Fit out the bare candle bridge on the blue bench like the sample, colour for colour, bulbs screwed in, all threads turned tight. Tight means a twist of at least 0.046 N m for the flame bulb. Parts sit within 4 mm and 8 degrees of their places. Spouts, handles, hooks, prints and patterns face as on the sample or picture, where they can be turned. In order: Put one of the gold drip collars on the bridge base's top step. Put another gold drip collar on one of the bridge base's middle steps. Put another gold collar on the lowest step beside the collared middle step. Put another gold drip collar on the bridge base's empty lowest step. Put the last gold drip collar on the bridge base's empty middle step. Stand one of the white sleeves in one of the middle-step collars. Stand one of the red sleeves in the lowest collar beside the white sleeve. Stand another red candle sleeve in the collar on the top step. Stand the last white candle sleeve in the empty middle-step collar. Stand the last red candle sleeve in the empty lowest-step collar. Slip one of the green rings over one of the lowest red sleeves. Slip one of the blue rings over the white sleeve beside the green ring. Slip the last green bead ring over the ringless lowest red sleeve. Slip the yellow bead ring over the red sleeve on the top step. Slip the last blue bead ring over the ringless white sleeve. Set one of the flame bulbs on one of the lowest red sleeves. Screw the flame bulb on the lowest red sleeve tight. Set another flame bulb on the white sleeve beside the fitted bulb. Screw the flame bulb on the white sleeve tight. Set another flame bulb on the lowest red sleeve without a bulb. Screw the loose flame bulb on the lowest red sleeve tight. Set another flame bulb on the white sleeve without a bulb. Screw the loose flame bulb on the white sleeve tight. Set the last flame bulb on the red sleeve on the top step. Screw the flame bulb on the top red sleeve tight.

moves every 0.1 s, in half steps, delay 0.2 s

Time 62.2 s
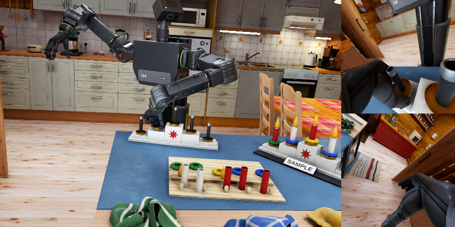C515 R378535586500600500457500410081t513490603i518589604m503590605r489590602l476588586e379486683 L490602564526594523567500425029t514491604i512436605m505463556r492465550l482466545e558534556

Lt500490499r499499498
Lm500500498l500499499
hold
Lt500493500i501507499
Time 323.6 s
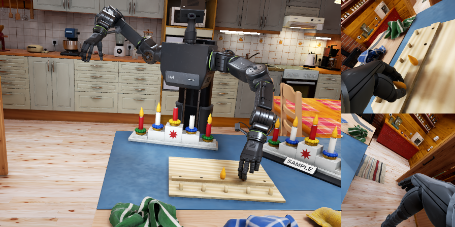C515 R415535590500600500457500410081t513490603i518589604m503590605r489590602l476588586e416486687 L566610472500600500547500588011t513473604i520450605m506450606r492467552l483467547e594540560

L494422521500508500500r500500498l500500498
L482416548500512500500
L469420581500518500500r499499498l500500498
L455432608500522500500e586446543
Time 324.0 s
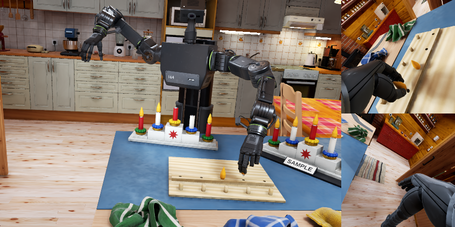C515 R415535590500600500457500410081t513490603i518589604m503590605r489590602l476588586e416486687 L565603472500600500548500588011t513473604i520450605m506450606r492467550l483467545e597535560

L448442625500526502500e586470547
L445452631500528502500e578484548
L443456631500532502500r500499499l500499499e566490545
L441462633502536500500e556494541
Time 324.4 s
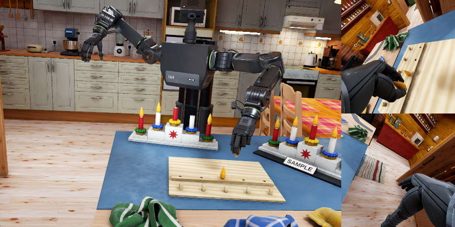C515 R415535590500600500457500410081t513490603i518589604m503590605r489590602l476588586e416486687 L560592486500600500557500582011t513473604i520450605m506450606r491466548l482467544e609526566

L441466635502538500500
L441468635502538500500
L443470635502538500500
L443472635502538500500
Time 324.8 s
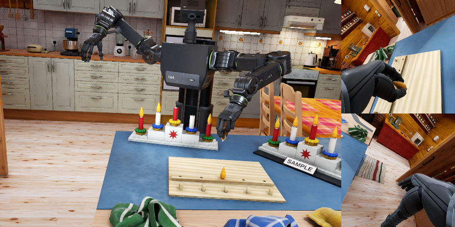C515 R415535590500600500457500410081t513490603i518589604m503590605r489590602l476588586e416486687 L550585508500600499572500569011t513473604i520450605m506450606r492465548l482466543e621525574

L443474635502536500500
L443474635502532500500
L443474633502530502500e507488507
L446476627502524502500e500484502
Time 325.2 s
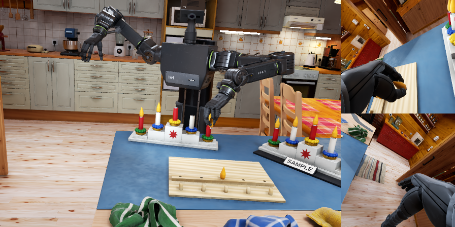C515 R415535590500600500457500410081t513490603i518589604m503590605r489590602l476588586e416486687 L541581529501600499584500554011t513473604i520450605m506450606r492465548l482466543e625525578

L450480617502520502500e496488496
L458486600502516500500e487488491
L465490583502514500500
L473496564
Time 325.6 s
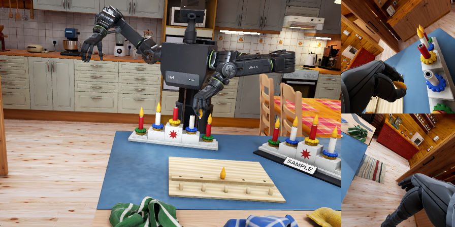C515 R415535590500600500457500410081t513490603i518589604m503590605r489590602l476588586e416486687 L533578545500600499590500544011t513473604i520450605m506450606r492465548l482466543e625523578

L482498548
L488500529500504500500
hold
hold
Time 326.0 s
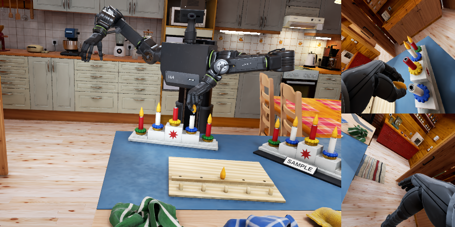C515 R415535590500600500457500410081t513490603i518589604m503590605r489590602l476588586e416486687 L528577557500600500592500538011t513473604i520450605m506450606r492465548l482466543e623522577

L500500504
Lt502487496m499508496r500499499l500499500
hold
hold
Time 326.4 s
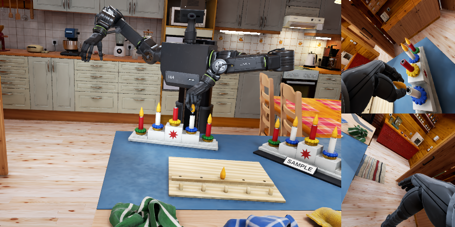C515 R415535590500600500457500410081t513490603i518589604m503590605r489590602l476588586e416486687 L528577558500600500593500538011t513473604i520450605m506450606r492465548l482466543e623522576

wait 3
L502500500
hold
hold
Li499507497m500507497
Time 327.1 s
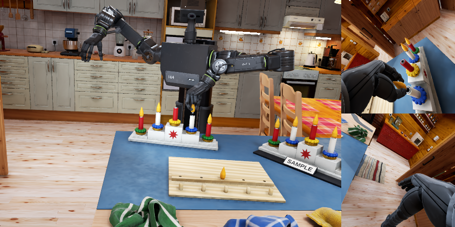C515 R415535590500600500457500410081t513490603i518589604m503590605r489590602l476588586e416486687 L528577558500600500593500537011t513473604i520450605m505450605r492464547l482465543e623522577

hold
hold
L502502504503500508500
L504506504505500514500
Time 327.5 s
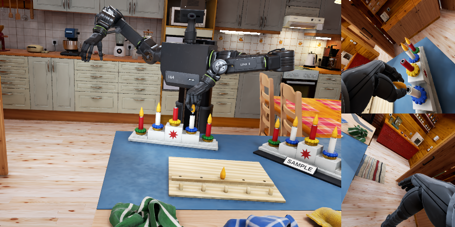C515 R415535590500600500457500410081t513490603i518589604m503590605r489590602l476588586e416486687 L528577558500600500593500537011t513473604i520450605m506450605r492464547l482465543e623522577

L504510504
L504512502503502508500
L502510502500512504500
L500508500500526502500
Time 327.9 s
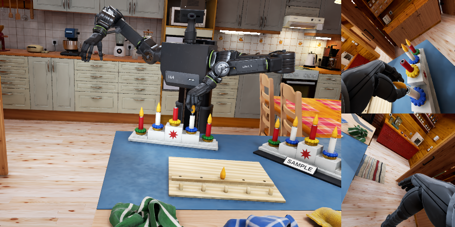C515 R415535590500600500457500410081t513490603i518589604m503590605r489590602l476588586e416486687 L528578558495600502593504538011t513473604i520450605m506450605r492464547l482465543e625524578

L500504502500548500500
L500502502500570500500
L500500502500596500500
L500500502500620502500
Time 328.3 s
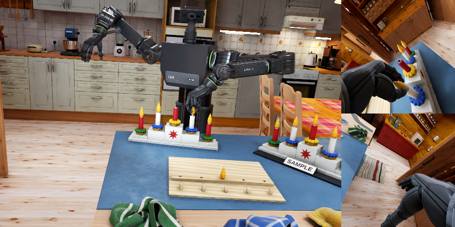C515 R415535590500600500457500410081t513490603i518589604m503590605r489590602l476588586e416486687 L528579558495600503597504522011t513473604i520450605m506450605r492464547l482465543e625525578

L500500502500636502500e429500444
L498500502502644504500
L498498502502648504500
L498498504502646504500e380488436
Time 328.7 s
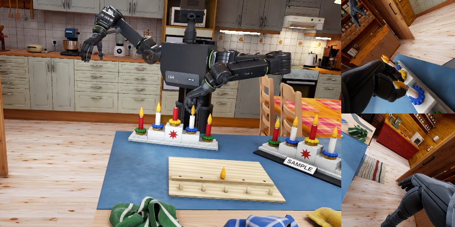C515 R415535591500600500457500410081t513490603i518589604m503590605r489590602l476588586e416486687 L528580558499600505588503453010t513472604i520450605m506449605r492464547l482465543e615525570

L498500504502630502500e381458450
L498500504502606500500e385420468
L500498504502568500500e412424483
L502498502500536498500
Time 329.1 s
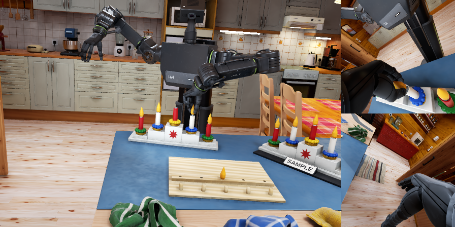C515 R415535590500600500457500410081t513490603i518589604m503590605r489590602l476588586e416485687 L528580558501600506542505410010t514473604i520450605m506450605r492464547l482465543e603523563

Li499506498m499505498
hold
hold
hold
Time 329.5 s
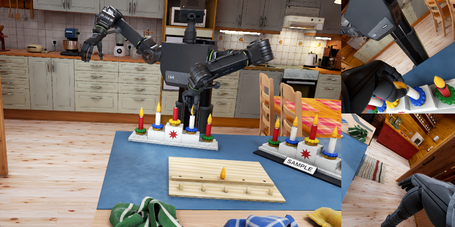C515 R415535590500600500457500410081t513490603i518589604m503590605r489590602l476588586e416486687 L528580558503600506522505403010t514474604i521450605m505451605r492464547l482465543e592514561

L502498504498494504500t500490497i499504498m500504498
L500496504497488506500t500497499i499502499m500501499
L500496504495476506500t500501500i500499500m500499500
L500496504492464503500t500501500i500499500m500499500
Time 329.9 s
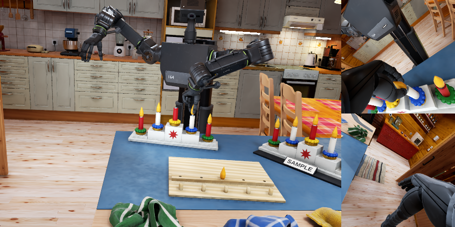C515 R415535590500600500457500410081t513490603i518589604m503590605r489590602l476588586e416485687 L528580558502600506523505403011t514474604i521450605m505451605r492464547l482465543e592513561

L500496504490442499500t500501500i500498500m500498500e552506518
L498498502485420493500t500502500i500497500m500497500e568516524
L498498502483394489500t500505500i500494500m500492500r500501501l500501501e581524531
L498498500483374485500t499508499i500492500m500491500r500502503
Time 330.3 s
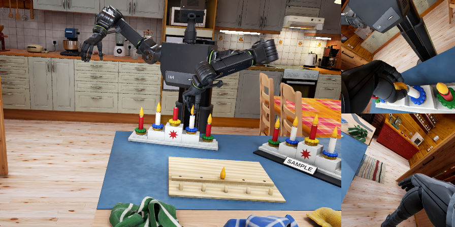C515 R415535590500600500457500410081t513490603i518589604m503590605r489590602l476588586e416486687 L528579558501600500548500412016t514476605i521448605m505449605r492464547l482465543e601514564

L498498500487360483500t499505500r500501505l500502504e565504535
L498498500488354481500t499502500r500501504e547498528
L496496500494352478500
L496496498498352478500r500500502l501500504e500490504
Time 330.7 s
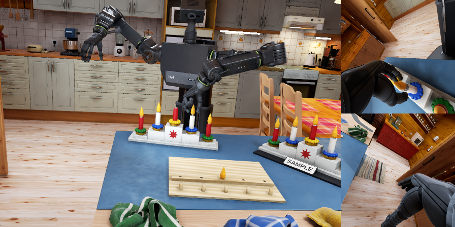C515 R415535591500600500457500410081t513490603i518589604m503590605r489590602l476588586e416485687 L528580558514599496592486464030t513483604i521440605m505440605r492466551l482467546e611515569

L496498494502350478500i499500501r500500502
L497498492506350477500
L501498492510348479500r500500502
L503498494515348483500r500500502e452468484
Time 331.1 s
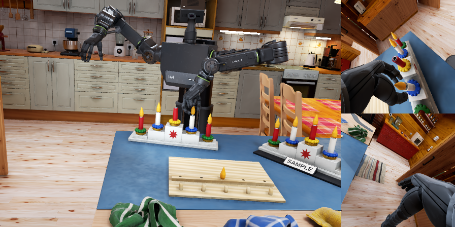C515 R415535590500600500457500410081t513490603i518589604m503590605r489590602l476588586e416485687 L528579558525596513588472539030t513482604i520440605m505440605r492466553l482467549e610513569

L508500495511348489500
L510500497506350496500e459464493
L510500499502350498500e457466494
L512498501500350500500e458460498
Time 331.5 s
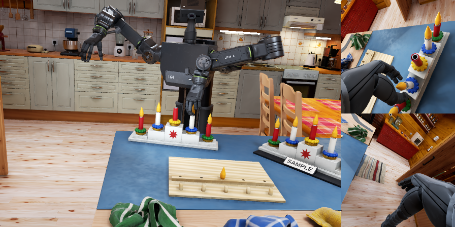C515 R415535590500600500457500410081t513490603i518589604m503590605r489590602l476588586e416485687 L528579558515593534540463584030t513482604i520440606m505440605r492466555l482467550e605510567

L510498505500350500500e450454498
L511498507498354498500e448454500
L509498507498368498500e444448505
L507498507500388498500e452458504
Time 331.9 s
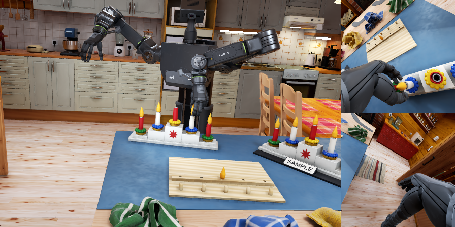C515 R415535590500600500457500410081t513490603i518589604m503590605r489590602l476588586e416485687 L529579558486593535467462587030t513482604i520440606m505440605r492466555l482467550e599504567

L504498504500424500500
hold
hold
hold
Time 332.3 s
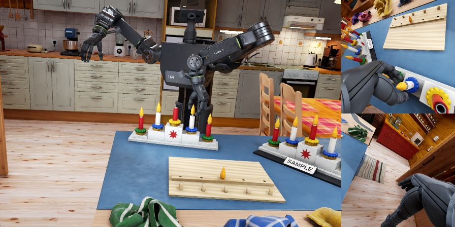C515 R415535591500600500457500410081t513490603i518589604m503590605r489590602l476588586e416485687 L529579558469593522425463554030t513482604i520440606m505440605r492466555l482467550e592497568

hold
hold
L502500502500506500500t500497500i500504500m500502500
L500500502500512500500t500492500i500510500m500508500
L500500502500516500500t500488500m500511500
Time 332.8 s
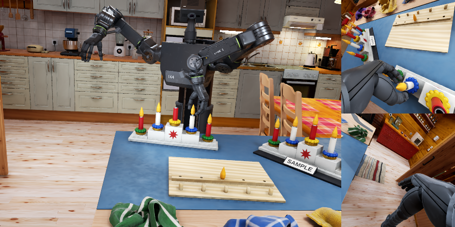C515 R415535590500600500457500410081t513490603i518589604m503590605r489590602l476588586e416485687 L529579558469593521423462552030t513482604i520440606m505440605r492466555l482467550e592497568

L500498502500518500500m500510500
L500498502498522500500t500501500m500505500
L500498500498526500500t500497498i500505498m500500499
L500500498500544500500t500491497i499507498m500501498r500500499l500500499
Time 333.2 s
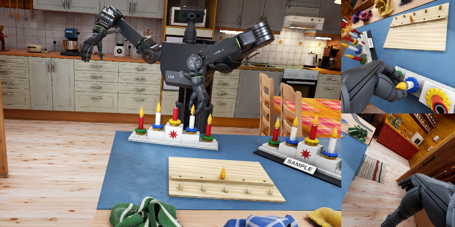C515 R415535591500600500457500410081t513490603i518589604m503590605r489590602l476588586e416485687 L529579558471593523428463558014t513475605i520447606m505450606r492466555l482467550e592497568

L498500498500566500500t501485495i499509497m500503497r500500497l500500498e516506503
L496500496500596500500m500504498
L496498496500620500500m500505498l501500498
L494498497500636500500r500500498l501500498
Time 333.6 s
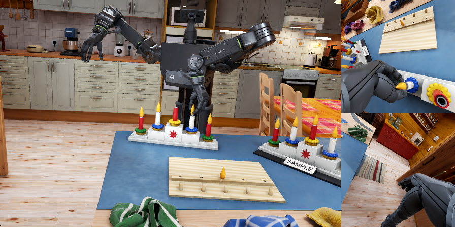C515 R415535590500600500457500410081t513490603i518589604m503590605r489590602l476588586e416485687 L529579558476593529441463571013t512475604i520449606m505449604r492466554l482467549e593498568

L492498499500644500500r500500498e544542498
L490498501500648502500r500500498l500500498e546558494
L490498503500648502500e542556494
L490498505498648502500t503487496i498508497r500500498l500500498
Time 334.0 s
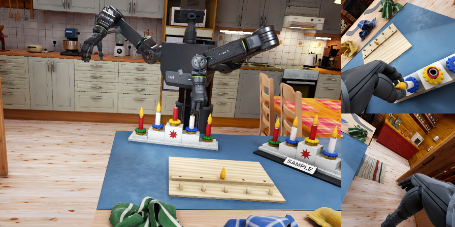C515 R415535590500600500457500410081t513490603i518589604m503590605r489590602l476588586e416486687 L528579558503593538507462592013t512474604i521449606m505449605r492466551l483467546e601504568

L493498507498648502500
L493498507498650502500
L493498509500650500500r500499498l500499499e499520492
L495498510500650500500e489518489
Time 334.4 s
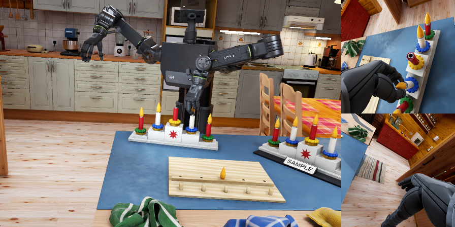C515 R415535590500600500457500410081t513490603i518589604m503590605r489590602l476588586e416485687 L528580558526593527565462566013t512474604i521449605m505449604r492466549l482467545e604509567

L497498512500648500500e485516487
L499498512500648502500e479518486
L501498512500650502500e473514484
L503498512500650502500r499499499l500499499e467506485
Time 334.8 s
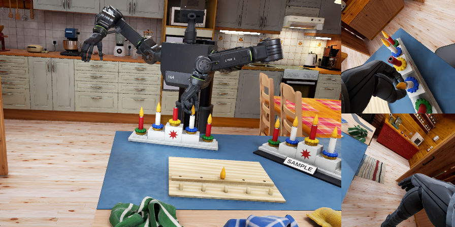C515 R415535590500600500457500410081t513490603i518589604m503590605r489590602l476588586e416486687 L527580558538593500593462500013t513475604i520449605m505449604r492466548l482466544e604512566

L505498512500650500500e467504485
L507498511500650500500e463494487
L507498509500650500500e459476491
L509498507500648500500e454456498
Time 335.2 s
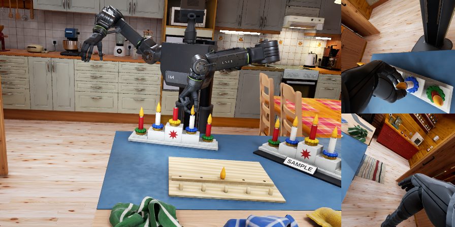C515 R415535590500600500457500410081t513490603i518589604m503590605r489590602l476588586e416485687 L527580558526593473565463433013t513475604i520449605m505449604r491465547l482465543e600514564

L511498507500648500500e454448502
L510498503500648500500e456444506
L512498501500646498500e457440512
L510498501500630498500e467452511
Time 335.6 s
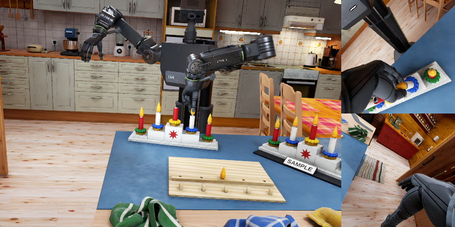C515 R415535590500600500457500410081t513490603i518589604m503590605r489590602l476588586e416485687 L528580559495593463488462408013t513475604i520449605m505450604r491465547l482465543e593507563

L510498499500608498500e479470508
L506498499500570500500
L504498502500538500500
L504498502500516500500
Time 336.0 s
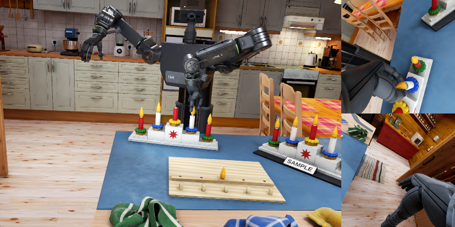C515 R415535590500600500457500410081t513490603i518589604m503590605r489590602l476588586e416486687 L528580559475593473437463432013t514475604i520449605m505450604r491465547l482465543e589502565

hold
hold
hold
L502498502498494500500t501490497i498506498m500503498r500499500
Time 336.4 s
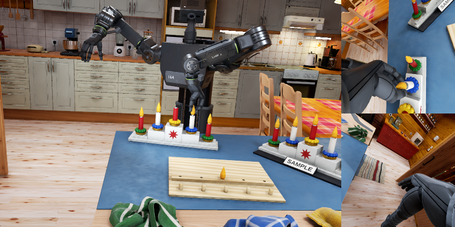C515 R415535590500600500457500410081t513490603i518589604m503590605r489590602l476588586e416486687 L528580559471593478426463443013t514475604i520449605m505450604r491465547l482465543e589501565

L500498504498488500500t500496499i499502499m500501499
L500498504500476500500t500501500i500499500m500499500r500501500
L500498504500464500500t500501500m500498500r500501500
L498498504500442500500t500502500i500498500e500498500
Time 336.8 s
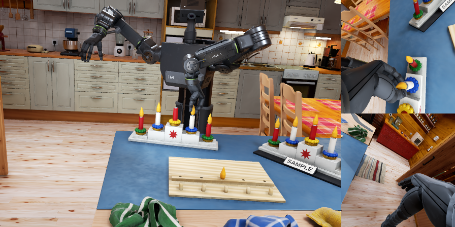C515 R415535590500600500457500410081t513490603i518589604m503590605r489590602l476588586e416486687 L528580559472593476429463440014t513476604i520448605m505450604r491464547l482465543e589501565

L496498504500418500500t500502500i500497500m500497500
L494498504500390500500t500505500i500493500m500493501r500500501l500501501e504492504
L492500503500366502500t500505500i500493500m500492501r500501503
L490500501500350502500t500503500r500499504l500502504e526516500
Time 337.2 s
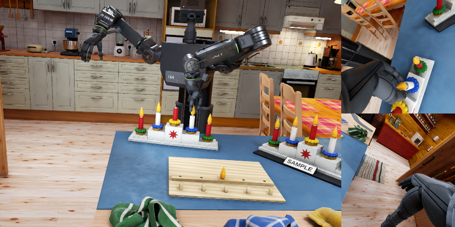C515 R415535591500600500457500410081t513490603i518589604m503590605r489590602l476588586e416485687 L528580559481593468451463421019t513478605i520446605m505447604r491465547l482465543e589501565

L490500499500344500500r500501505l500501503e540540495
L492498497500340500500l501501505e548554494
L494498495500340500500r500500502e550546500
L495498492500338502500r500500502l501500503e547538504
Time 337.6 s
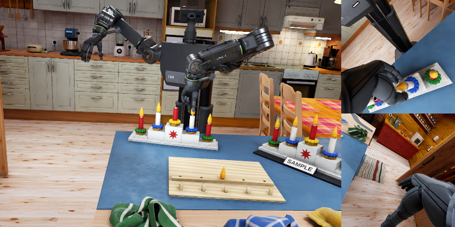C515 R415535591500600500457500410081t513490603i518589604m503590605r489590602l476588586e416485687 L527580559509593463521462410029t513482605i520440605m505440605r492466552l481467546e592502565

L497498492500338502500e543526508
L497498492500338502500r500500502l500500501e535516509
L499498492500338502500e533512509
L501498492500338502500r500500501e529506510
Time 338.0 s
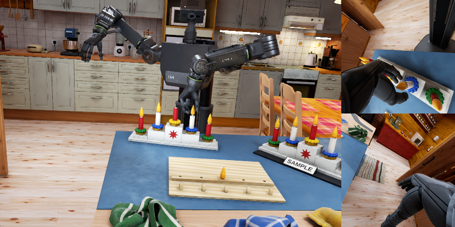C515 R415535590500600500457500410081t513490603i518589604m503590605r489590602l476588586e416486687 L527580558534592483582462457030t513482605i520440605m505440605r492466554l482467550e599509565

L505500492500338502500
L505500494500338502500
L507498493498338502500e494484504
L510498495498338502500e486476503
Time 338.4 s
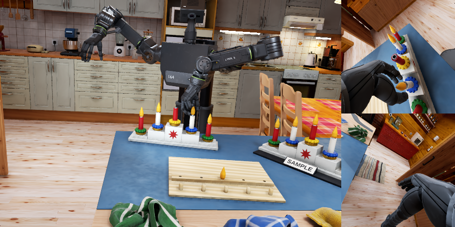C515 R415535590500600500457500410081t513490603i518589604m503590605r489590602l476588586e416485687 L528580558535592515586462535030t513482605i520440605m505440605r492466555l482467550e604510567

L510498497498338500500e480472500
L512498499498338500500e466466499
L510498503498338500500e459466495
L510498505498338500500e453466496
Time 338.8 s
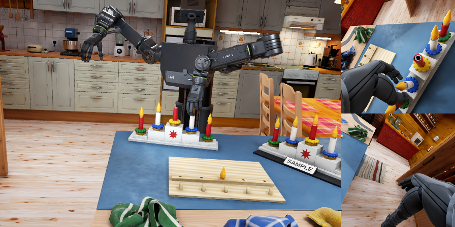C515 R415535590500600500457500410081t513490603i518589604m503590605r489590602l476588586e416485687 L528580558512592536529462588030t513482605i520440605m505440605r492466555l482467550e603507567

L511498507498340500500e446452501
L509500507498358498500e448458500
L508498505498382498500e456468500
L504498506500422498500
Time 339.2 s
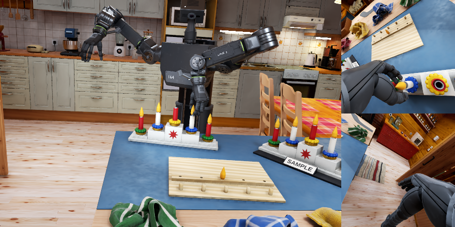C515 R415535590500600500457500410081t513490603i518589604m503590605r489590602l476588586e416485687 L529580558477593530445462575030t513482605i520440605m505440605r492466555l482467550e595500567

L504498504
hold
hold
hold
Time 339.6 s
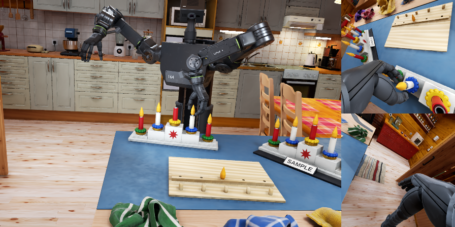C515 R415535590500600500457500410081t513490603i518589604m503590605r489590602l476588586e416485687 L529580558470593521424463553030t513482605i520440605m505440605r492466555l482467550e592498567

hold
L500500500500506500500t499497500i500503500m500502500
L500500500500512500500t499491500i500509500m500508500
L500500500500516500500m500507500
L502500500500518502500t500494499i499503499m500503499
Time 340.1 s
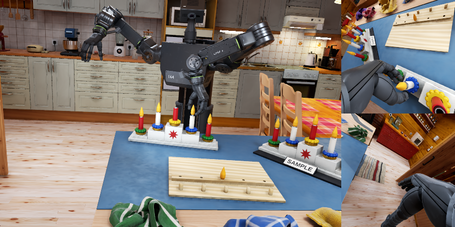C515 R415535591500600500457500410081t513490603i518589604m503590605r489590602l476588586e416485687 L529580558470593521424463553027t513481605i520441605m505441605r492466555l482467550e592498567

L502498500498520502500t501491497i499504498m500503498r500500498l500500498
L502498500500526500500t502487496i499505498m500504498
L502498498500544500500r500500497l501500498
L500500496500568500500m500503499l501499498
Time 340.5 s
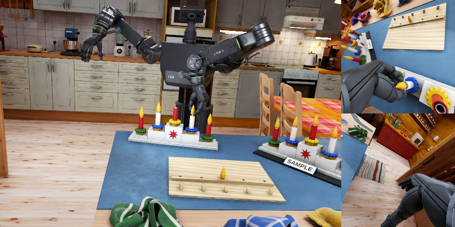C515 R415535591500600500457500410081t513490603i518589604m503590605r489590602l476588586e416485687 L529580558472593524430463560015t513475604i520447605m505447604r492466554l482467549e593498567

L498500496500596500500t501488496i499505499m500504499r500500498e526510504
L496500496500620500500r500500498l500500498
L494498497500636502500r500500498l500500498e535516507
L492500497500644502500r500500498e544538500
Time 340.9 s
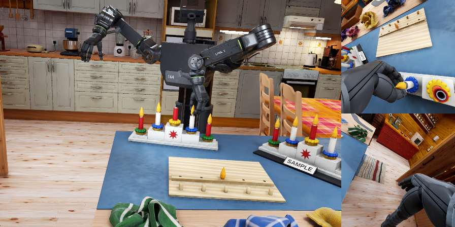C515 R415535591500600500457500410081t513490603i518589604m503590605r489590602l476588586e416485687 L528580558483593533457463582013t513474604i520448605m505448604r492466552l483466547e596500567

L492500499498648502500e544548498
L492500501498648502500r500499498l500500498e542560494
L490498503498648502500e532550495
L492498505500648500500
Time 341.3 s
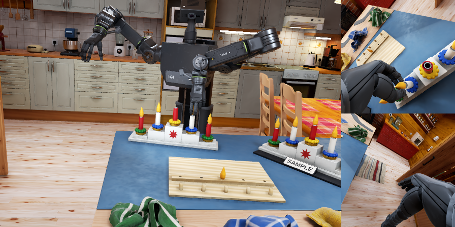C515 R415535590500600500457500410081t513490603i518589604m503590605r489590602l476588586e416485687 L528580558507593537516462591014t512474604i520448605m505448604r492466550l482466545e601504568

L493498507500650500500
L493500509500650502500r500499499l500499499
L495498510500650502500e489522489
L495498510500648502500e485516487
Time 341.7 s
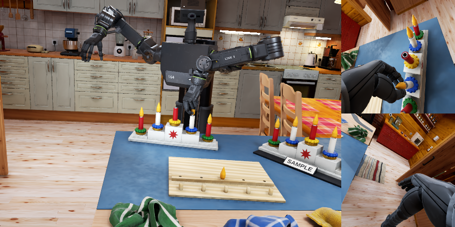C515 R415535590500600500457500410081t513490603i518589604m503590605r489590602l476588586e416485687 L528580558531593522576462552014t512474604i520448605m505448604r492465548l482466544e605511567

L497500512500648502500e477514486
L499500512500650502500e475508486
L501500512500650500500e469506485
L503498512500650500500e467504485
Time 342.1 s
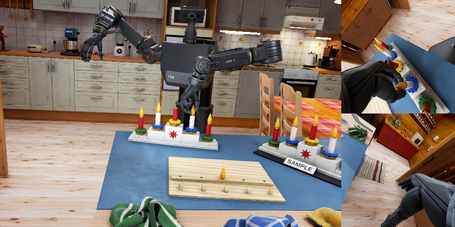C515 R415535590500600500457500410081t513490603i518589604m503590605r489590602l476588586e416485687 L528580558537593493591462482014t513474604i520448605m505449604r492464547l482465543e603514565

L505498512500650500500e461490487
L507498509500650500500e457474492
L509500509500650498500e451458496
L509498507500650498500e452444502
